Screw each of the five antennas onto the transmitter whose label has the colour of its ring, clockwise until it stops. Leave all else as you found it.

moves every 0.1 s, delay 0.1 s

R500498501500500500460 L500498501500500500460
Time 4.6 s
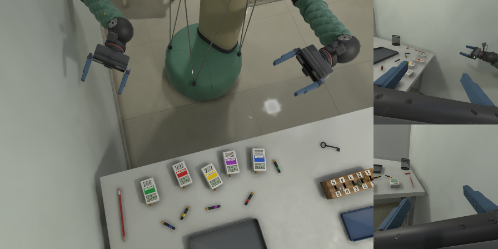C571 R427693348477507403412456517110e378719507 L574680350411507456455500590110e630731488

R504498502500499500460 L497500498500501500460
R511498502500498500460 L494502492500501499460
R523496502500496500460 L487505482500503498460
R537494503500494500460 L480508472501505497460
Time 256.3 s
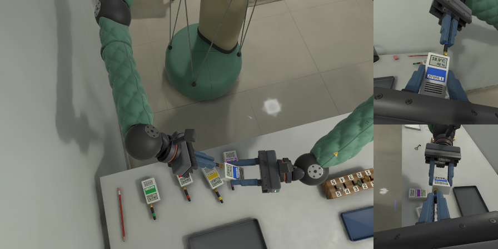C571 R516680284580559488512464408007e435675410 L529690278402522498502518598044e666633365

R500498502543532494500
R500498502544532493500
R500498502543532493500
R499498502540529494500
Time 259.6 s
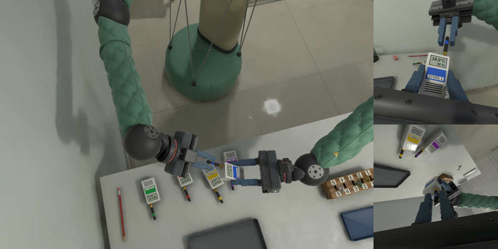C571 R516680284580559488521492597016e435674409 L529690278402521498502518598044e666633365

R500498502456468508500
R500498501456468508500e506492495
R500498501455467507500
R499498502456467507500
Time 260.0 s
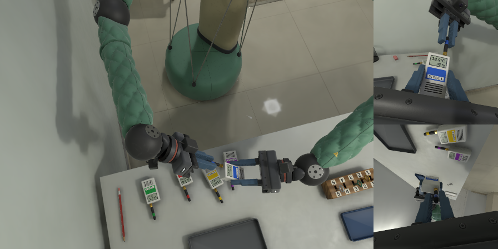C571 R516681283580559488473553580016e435674409 L529690278402521498502518598044e666633365

R500498502455467507500
R500498502459470506500
R500498502475482504500
hold
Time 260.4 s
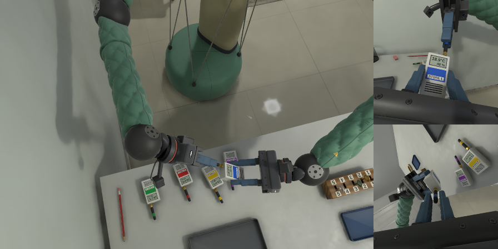C571 R516681284580559488443581517016e435674409 L529690278402521498502518598044e666633365

R500498502498499500500
R500498502500500500484
R500498501500500500500
hold
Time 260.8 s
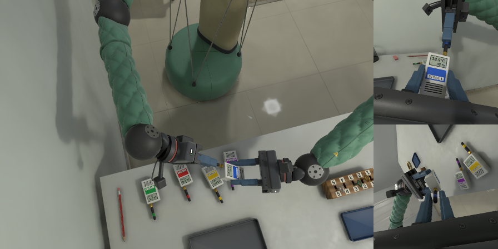C571 R516681284580559488442581513014e435675409 L529690278402521498502518598044e666633365

hold
R500498502503502499500
R500498502518514497500e505493495
R500498502535526495500
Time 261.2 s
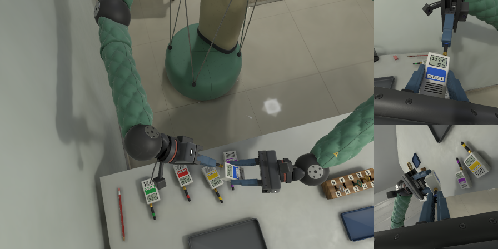C571 R516681283580559488444581519007e435675409 L529690278402521498502518598044e666633365

R500498502543531493500
R500498502544533493500
R500498502544533493500
R500498501544532493500
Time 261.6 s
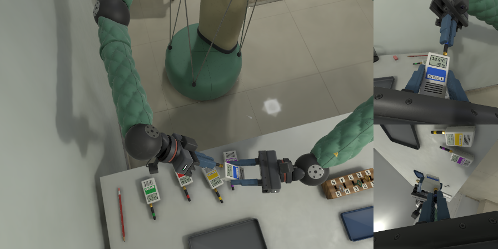C571 R516681284580559487476551583007e435675410 L529690278402521498502518598044e666633365

R500498501544532493500e507492494
R500498502544532493500
R500498502544533494500
R500498501545533494500
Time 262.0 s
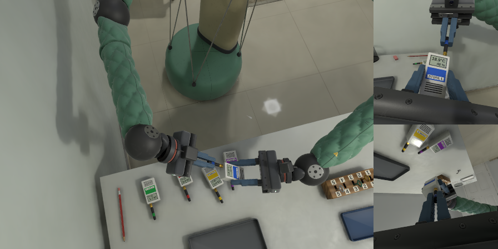C571 R516681284580558488524488596007e434674409 L529690278402521498502518598044e666633365

R500498501544532493500
R500498501544533493500
R500498502544533493500e506494496
R500498502544532493500
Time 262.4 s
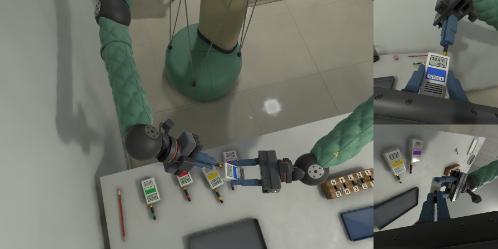C571 R516681284580559488559428537007e435675409 L529690278402521498502518598044e666633365

R499498501544532493500
R500498501544532493500
R500498501545533493500
R500498502543532494500e506494495
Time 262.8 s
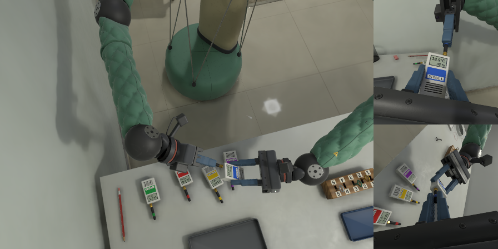C571 R516680284580559488550424458007e436675409 L529690278402521498502518598044e666633365

R500498502544533493500
R499498502543532493500
R500498501544532493500
R500499501544532493500
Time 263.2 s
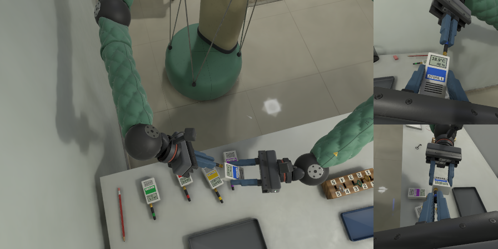C571 R516680284580559488514461409007e435675409 L529690278402521498502518598044e666633365

R500498502544533493500e506493494
R500498502544533494500
R499498502545533493500
R500499502541531493500
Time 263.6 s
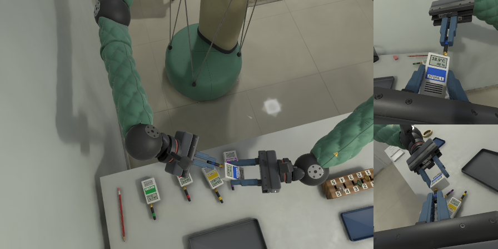C571 R516680284580559488466527410007e435675409 L529690278402521498502518598044e666633365

R500498501525519496500
R500498501509506499500
R500498502502501500500
R500498502
